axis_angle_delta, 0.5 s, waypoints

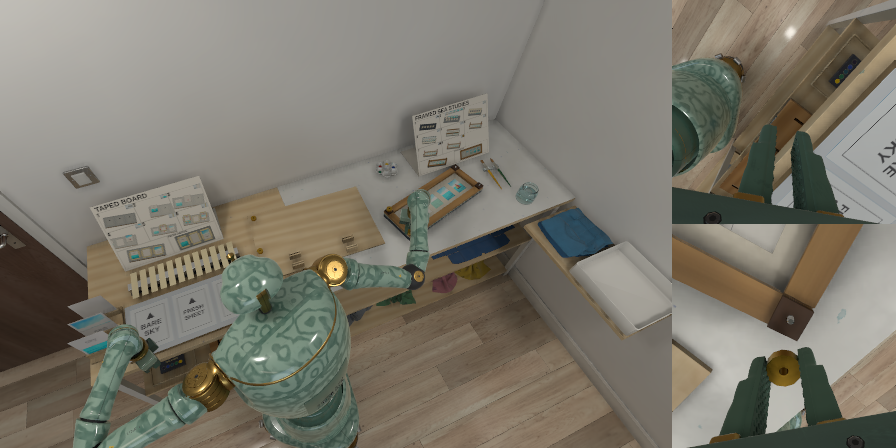R 58 -690 84, 1 1 -100, -86 -51 -1, 23. L 342 328 146, 0 0 -100, 100 2 0, 14. Base. Camera -324 152 1382, 40 -41 -82, -73 -69 -1

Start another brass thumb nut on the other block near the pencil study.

right position: -1.2 -1.0 -0.5; rotation: -0.13 0.05 0.99 5.0; gripper: 0.0
left position: 0.0 0.0 0.0
base: 0.0 0.0 0.0
